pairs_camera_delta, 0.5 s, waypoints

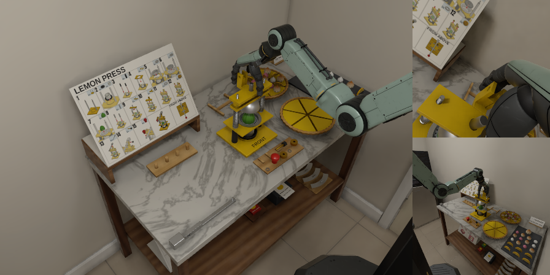R 155 -192 1403, 6 74 67, -65 -48 59, 99, tips 19 -2 149, 31 119 150, 9 114 150, -13 48 80. Base. Camera 1116, -1 -70 -71

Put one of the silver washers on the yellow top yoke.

position x=-1 y=-55 z=-56 grip=-2 thumb thumb_x=+0 thumb_y=+0 thumb_z=+0 index index_x=+0 index_y=-4 index_z=+0 ring ring_x=+0 ring_y=+0 ring_z=-1 | base forward=+0 left=+0 turn_left=+0.0
